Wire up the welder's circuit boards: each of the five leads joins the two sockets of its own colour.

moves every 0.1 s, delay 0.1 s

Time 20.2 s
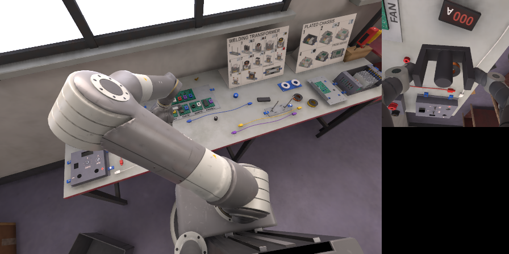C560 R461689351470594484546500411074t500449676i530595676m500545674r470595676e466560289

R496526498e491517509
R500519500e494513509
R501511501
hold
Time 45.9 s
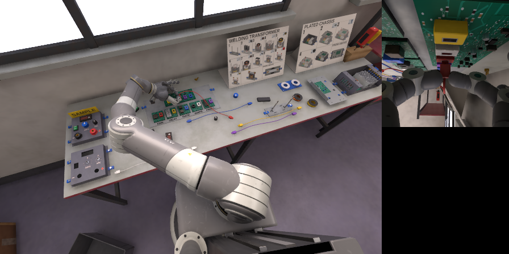C560 R487703422572563528465499594007t500484658i530595677m500514660r470595677e455622313

hold
hold
R503509501
hold
R503509501
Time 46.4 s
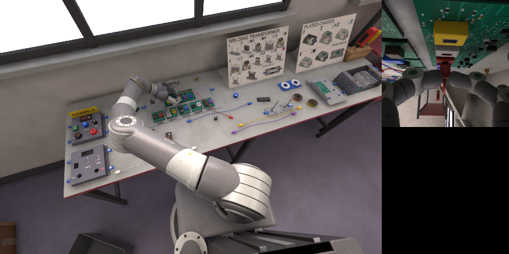C560 R487704422572564528465499594007t500484658i530595677m500514661r470595677e455622313

hold
hold
R501504501
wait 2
R501502500
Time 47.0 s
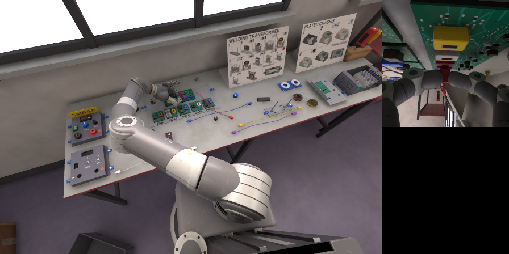C560 R487705422572563528465499594007t500484659i530595676m500514661r470595677e455623313

R500501500
R499501500
hold
R499501500
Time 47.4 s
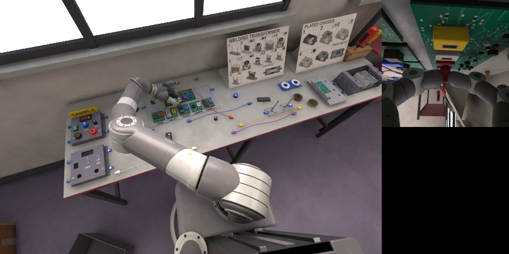C560 R487704421572563527466499594007t500484659i530595676m500514661r470595677e455623313

hold
R498501499
hold
Rt500523483i500499500m500465472
R498500499t500520486i500498501m500469477r500498500
Rt500517488i500497501m500473481
Rt500514491i500496501m500478486r500497501
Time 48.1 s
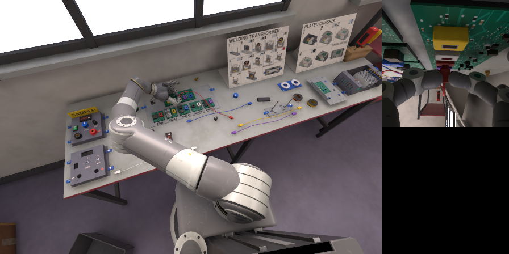C560 R487704421572563527466499594007t500484659i530594677m500514661r470593677e455623313

Rt500511493i500498501m500483490
R498500499t500509494i500500501m500485491r500501500
Ri500501500m500486492
R499500500t500508494i500501499m500487492r500502499
